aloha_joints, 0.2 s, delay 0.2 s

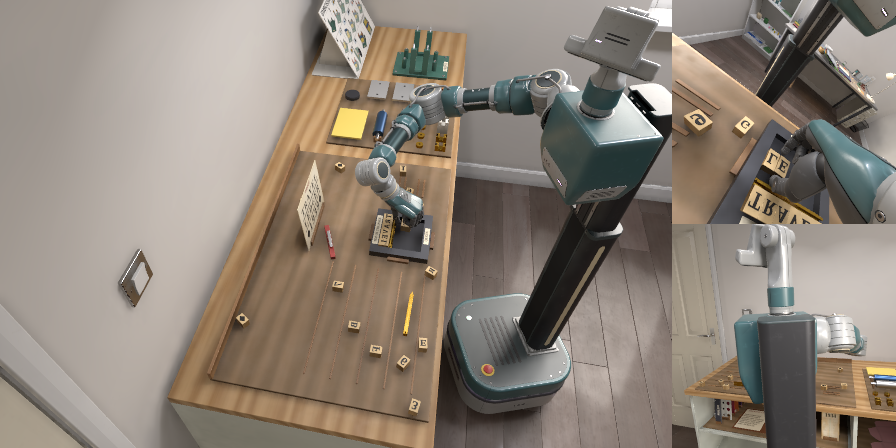R joints 64 34 -76 89 104 -100 -105, 437 -87 903, 0 -2 -100, -94 34 -1, 20, tips 15 23 125, 15 72 125, 6 43 73, -10 41 64, -22 40 58. Torso joints 738. Base. Camera 761 868 2030, -8 -65 -75, -99 15 -2
[1.124, 0.601, -1.328, 1.545, 1.808, -1.753, -1.839, 0.21, 0.015, 0.023, 0.125, 0.015, 0.072, 0.125, 0.006, 0.043, 0.073, -0.010, 0.041, 0.064, -0.022, 0.040, 0.058, 0.738, 0.000, 0.000, 0.000]

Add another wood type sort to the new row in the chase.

[1.154, 0.610, -1.304, 1.574, 1.840, -1.786, -1.803, 0.20, 0.015, 0.023, 0.125, 0.015, 0.071, 0.125, 0.006, 0.043, 0.074, -0.010, 0.041, 0.065, -0.021, 0.039, 0.059, 0.738, 0.000, 0.000, 0.000]
